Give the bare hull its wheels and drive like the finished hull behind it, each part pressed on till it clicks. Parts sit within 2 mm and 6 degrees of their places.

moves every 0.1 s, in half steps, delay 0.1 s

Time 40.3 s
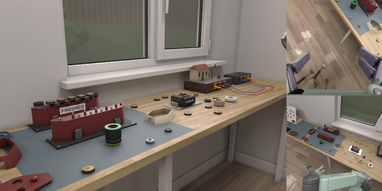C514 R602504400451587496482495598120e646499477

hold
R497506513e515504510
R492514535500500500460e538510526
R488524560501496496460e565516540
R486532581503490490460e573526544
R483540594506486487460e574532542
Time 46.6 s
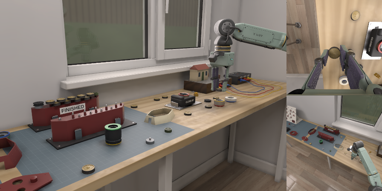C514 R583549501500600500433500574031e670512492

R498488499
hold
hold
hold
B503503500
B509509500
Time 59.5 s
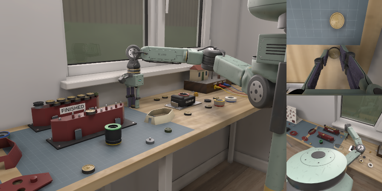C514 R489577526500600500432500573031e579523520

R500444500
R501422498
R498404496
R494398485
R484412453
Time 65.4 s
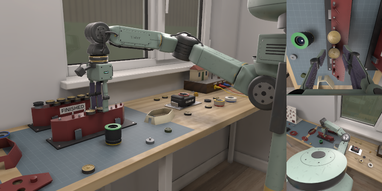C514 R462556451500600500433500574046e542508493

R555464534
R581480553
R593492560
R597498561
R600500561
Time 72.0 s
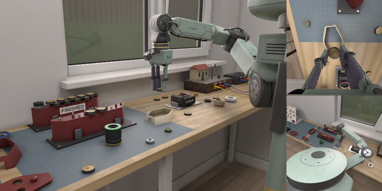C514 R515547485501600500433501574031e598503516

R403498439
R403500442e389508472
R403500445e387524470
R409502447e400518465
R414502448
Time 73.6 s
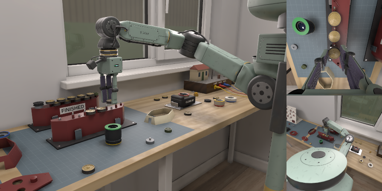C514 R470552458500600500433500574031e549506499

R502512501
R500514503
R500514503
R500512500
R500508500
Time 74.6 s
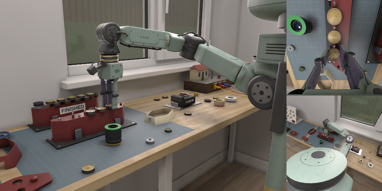C514 R470557459500600500433500574031e550508500

R500534500
R500536500
hold
hold
R500520500
R499508502
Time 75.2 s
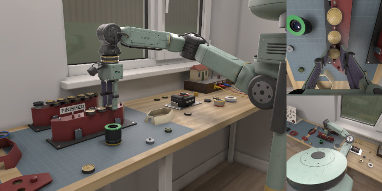C514 R470557458499600500433499574031e550509501

R500500500
R500496500
hold
hold
R500496500500500500515
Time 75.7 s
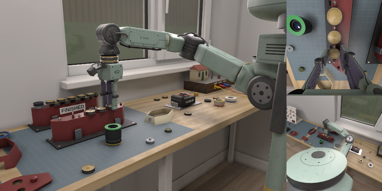C514 R470557458500600500433500574031e549508500

hold
hold
R500500500
hold
hold
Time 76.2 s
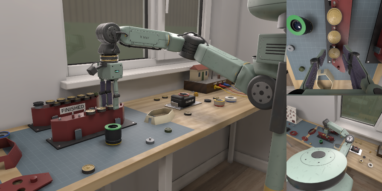C514 R470556459500600500433500574046e549508500

R502488501
R502464504
R510454523500492500500
R526464557501478498500
R540480587503468500500
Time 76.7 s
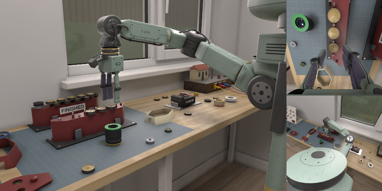C514 R473549464500600501427500569046e553505502

R544492598503466500500
R548496603504466498500
R548500603504466498500
R547500600504464498500
R546502599504464498500
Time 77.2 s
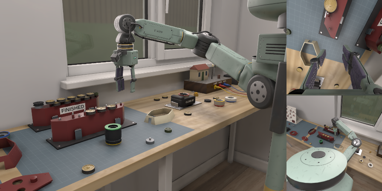C514 R484548488500600503411498546046e567507510

R546502602504466498500
R548500603506466499500
R548500603506464499500
R547500600506464499500
R547500600504466498500
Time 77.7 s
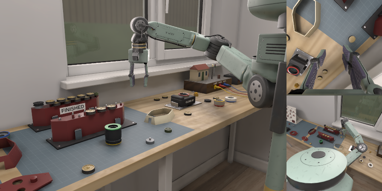C514 R496548514499600507401498515046e582511517

R548500603504466498500
R546500602503466500500e549492503
R546500602504464501500e548488501
R547502600506464499500
R546510602506466499500
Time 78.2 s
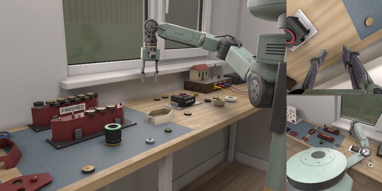C514 R510548544496599509402498481046e597512520

R539530588506466499500
R533560571506464499500
R520582545506464499500
R508586519504466498500
R500572503503472500500
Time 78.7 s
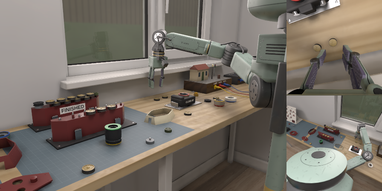C514 R517561559494599511411500454046e603520522

R500554500
R501532498
hold
R498502499
hold
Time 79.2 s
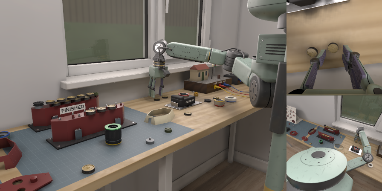C514 R517571559493599512416500446046e606526523

hold
R506508499
R508518499
R508526499
R503524500500500500460
R500518500500500500460
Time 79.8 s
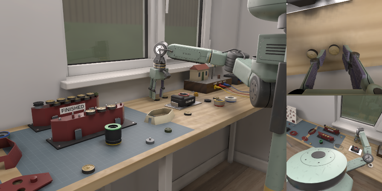C514 R518575559493599511416500446046e607528523

R500508500500500500460
R500504500500500500460
R502506501500500500465
hold
hold
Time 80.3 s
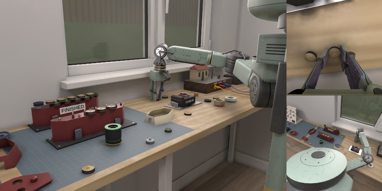C514 R518576559492599511416500446031e608529523

hold
hold
R502490501
R502470501501502498500
R499442502500510500500
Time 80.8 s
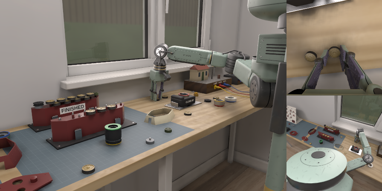C514 R518576559493599511416500446031e608528523

R498422499500520500500
R497402495500524500500
R491394485500526500500
R474410456500526500500
R458442428501526498500
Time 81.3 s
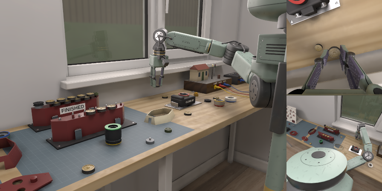C514 R518555558494599513408500461031e604517521

R445472409501526498500
R443490402498526499500
R443500399497524500500
R441502398500524500500
R441500398500526500500
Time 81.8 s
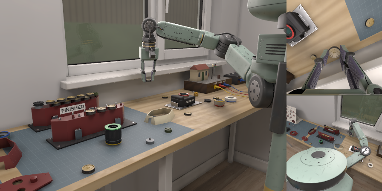C514 R504547535498599514401501483031e592509518

R440500400499526502500e436492484
R441500401499526502500e433494481
R443500399500524500500
R443500399500524500500
R441500398499526502500
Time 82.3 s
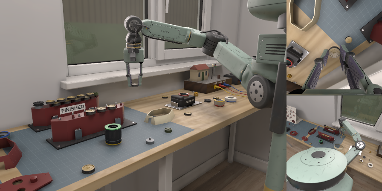C514 R489547509502599514400501506031e575506513

R441500401499526502500
R441500401499526502500
R441500401500526500500
R443500402500524500500
R443500399500524500500
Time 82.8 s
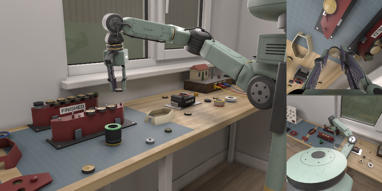C514 R474547482505599513404501529031e555503502

R443500399500526503500
R441500398500526503500
R441500401499524502500
R445500403500524500500
R448502412502526501500
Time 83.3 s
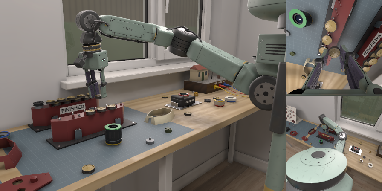C514 R458547456508599512414501550031e535504483

R455506422500526503500
R464512437499526502500
R476516460500524500500
R486518476500522500500
R493514489500514503500
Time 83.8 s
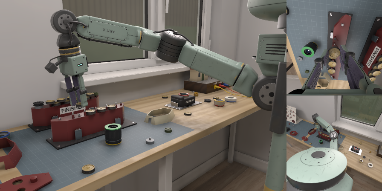C514 R448549437511599510428501569031e523507464

R497510497
R500504500
hold
R500500500
hold
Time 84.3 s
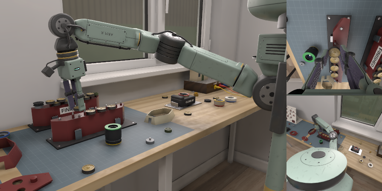C514 R447551436510599509432500573031e523508463

hold
R499500502
R497502503
R499506502
R500512500
R500514500
R499514502
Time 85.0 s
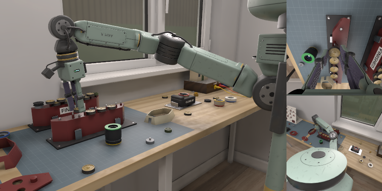C514 R446553436510599509432500573031e523509464

R500512500
R500508500
R500506500
R500508500
R500516500
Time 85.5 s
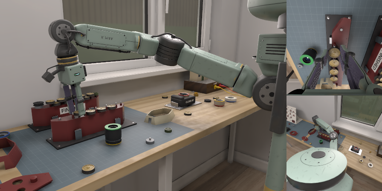C514 R446555436510599509432500573031e523510465

R500524500
R500526500
R500534500
R500536500
hold
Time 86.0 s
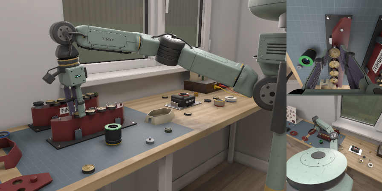C514 R446556436509599510432499573031e523510465

hold
hold
R498520499
R498508499
R498502499
R500498500
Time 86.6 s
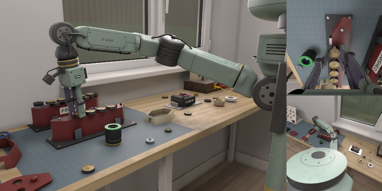C514 R446557436510599510432499573031e523510465

R500496500
hold
hold
R498496499498500499515
hold
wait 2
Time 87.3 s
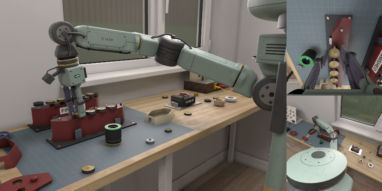C514 R446556436510599510432500573038e522510465

hold
hold
R501488498
R503466497
R510454475
R522464438497500503500
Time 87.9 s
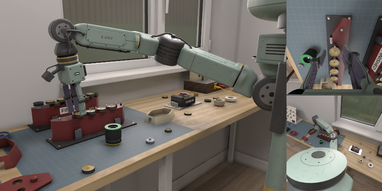C514 R446553436510599509432500573046e523509464

R533480406496500505500
R538492397496500505500
R539498395495500503500
R540502391495500503500
R537504394495502503500
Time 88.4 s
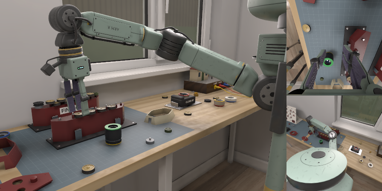C514 R454548414507600507432500573046e523505460

R539510395495500503500
R532532410495500503500
R526564431495500503500
R517586457495500503500
R508590481493500505500
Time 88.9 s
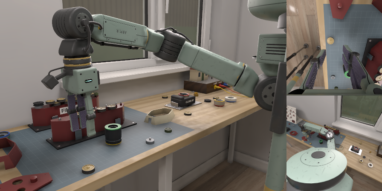C514 R464557388503600502432500574046e520508455

R501574496
R499554502
R499532502499500502500
R500514500
hold
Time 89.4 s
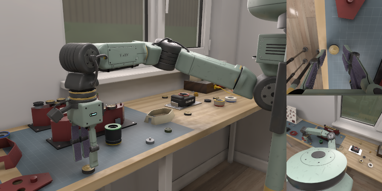C514 R464572387500600500432500574046e519513458

hold
hold
R500506500
R500516500
R501522498
R500522500500500500460
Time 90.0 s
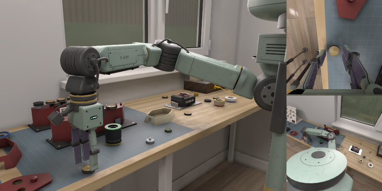C514 R464574386500600500432500574046e519515459

R500516500500500500460
R500510500500500500460
R500504500500500500461
hold
hold
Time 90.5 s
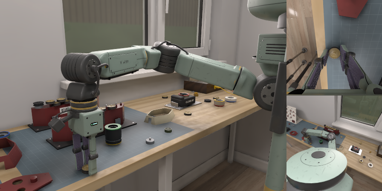C514 R464577387500600500432500574031e518516459

R501488498
R501472498
R498446499
R499426502
R497408503
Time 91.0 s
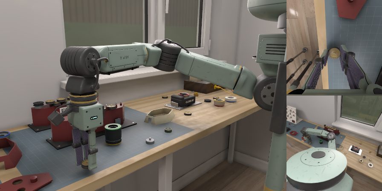C514 R464571386500600500432500574030e519513458

R496402512
R484414536
R470434563
R459464585
R456486596
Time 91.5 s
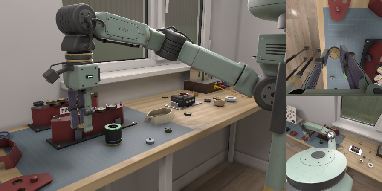C514 R461549393500600499432501574030e522504458

R454498601
R454502601
R456502596
R459502588
R466506573
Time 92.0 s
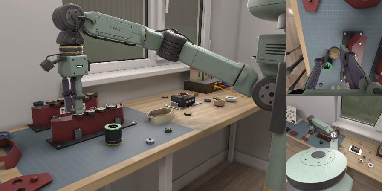C514 R449547419501600499433501574030e524506465

R471512561
R480516540
R488518524
R494514511
R497508503
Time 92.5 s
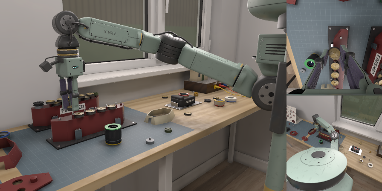C514 R443550433501600500432501574030e524509467

R500504500
hold
hold
hold
R501502498
R503504497
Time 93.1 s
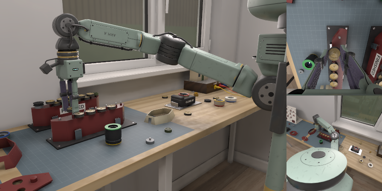C514 R443552433500600500432500574030e524509468

R501506498
R500506500
R502508501
R502510501
R500514500
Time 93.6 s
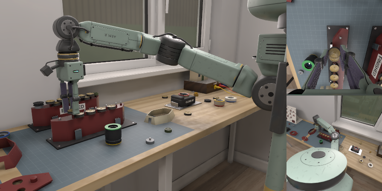C514 R443553433500600500432500574030e524510468

R500524500
R500526500
R500534500
R500536500
hold
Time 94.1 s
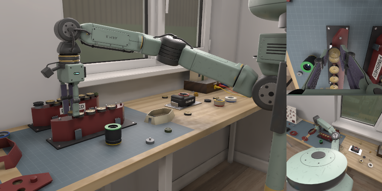C514 R443554433499600500433500574030e524511470

hold
R500520500
R500508500
R501500498
R501496498
hold
